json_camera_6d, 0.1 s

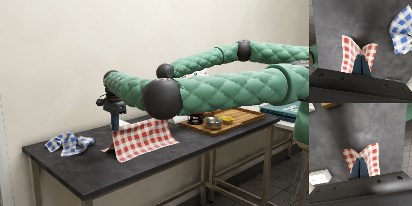R 53 58 1597, 1 97 25, 65 18 -74, 2. L -169 108 1413, 1 97 26, -65 -19 74, 2. Base. Camera 583, -1 -97 -25
{"right": {"position": [0.053, 0.058, 1.597], "rotation": [0.761, -0.165, 0.627, 0.648, 0.184, -0.739], "gripper": 0.002}, "left": {"position": [-0.169, 0.108, 1.413], "rotation": [-0.762, 0.171, -0.625, -0.648, -0.194, 0.737], "gripper": 0.002}, "base": [0.000, 0.000, 0.000]}

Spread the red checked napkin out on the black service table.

{"right": {"position": [0.052, 0.011, 1.603], "rotation": [0.755, -0.171, 0.633, 0.655, 0.183, -0.733], "gripper": 0.000}, "left": {"position": [-0.172, 0.062, 1.415], "rotation": [-0.756, 0.173, -0.631, -0.655, -0.191, 0.732], "gripper": 0.000}, "base": [0.000, 0.000, 0.000]}
